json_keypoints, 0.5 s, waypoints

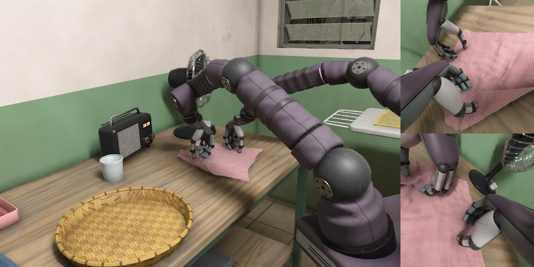R 711 162 835, 0 0 -100, 94 34 0, 34, tips 15 18 140, 21 66 141, 4 66 140, -12 67 136, -27 70 121. L 685 325 840, -7 20 -98, -33 92 21, 34, tips 15 -17 139, 21 -66 141, 4 -66 141, -13 -67 136, -28 -70 121. Camera -461 670 1339, 90 -28 -32, -30 -95 -3
{"right": {"points": [711.3, 162.6, 955.2, 685.9, 153.3, 835.3, 736.2, 171.6, 835.2], "thumb": [15.1, 17.7, 139.9], "index": [20.8, 66.0, 140.7], "middle": [4.1, 66.4, 140.1], "ring": [-12.5, 67.3, 136.0], "little": [-27.3, 70.1, 120.8]}, "left": {"points": [693.3, 300.8, 957.4, 675.7, 349.9, 845.9, 693.6, 300.1, 834.4], "thumb": [15.2, -17.0, 139.4], "index": [20.7, -66.0, 140.9], "middle": [3.8, -66.2, 140.5], "ring": [-12.9, -67.2, 135.7], "little": [-27.6, -69.9, 120.9]}}

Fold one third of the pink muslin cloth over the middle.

{"right": {"points": [711.1, 162.2, 951.0, 685.0, 152.6, 831.1, 736.7, 171.4, 831.0], "thumb": [15.1, 16.7, 139.9], "index": [21.8, 67.8, 140.7], "middle": [4.1, 66.6, 140.1], "little": [-27.3, 69.9, 120.8]}, "left": {"points": [687.0, 320.2, 957.2, 669.2, 369.5, 845.8, 687.3, 319.5, 834.1], "thumb": [15.3, -16.2, 139.4], "index": [20.6, -67.2, 140.9], "middle": [4.6, -66.2, 140.4], "little": [-27.6, -70.0, 120.9]}}
